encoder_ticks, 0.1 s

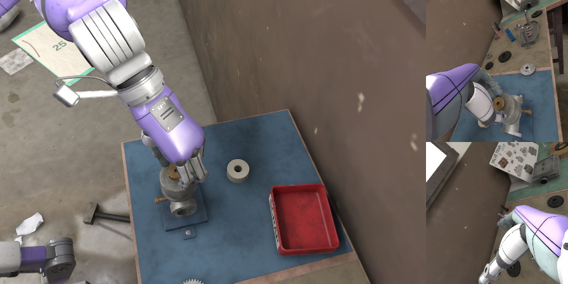R joints 88 107 -28 141 -117 66 -18, 467 -353 270, 88 37 -29, 26 -90 -36, 96, tips 15 -12 123, 21 106 124, 4 106 125, -13 107 122. L joints 141 35 -92 110 93 -58 21, 490 -15 132, 0 1 -100, -55 84 0, 32, tips 14 -23 124, 24 -70 125, 6 -71 125, -10 -40 65. Torso joints 322. Camera 471 -280 611, 16 52 -84, 96 -28 1
3054,3266,1731,3648,722,2802,1844,96,15,-12,123,21,106,124,4,106,125,-13,107,122,3653,2451,1000,3302,3110,1389,2292,32,14,-23,124,24,-70,125,6,-71,125,-10,-40,65,322

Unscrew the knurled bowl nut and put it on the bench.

3053,3266,1734,3646,724,2803,1842,96,15,-12,123,21,106,124,4,106,125,-13,107,122,3559,2428,1098,3182,3291,1315,1865,32,15,-24,124,24,-70,125,6,-70,125,-10,-40,65,320
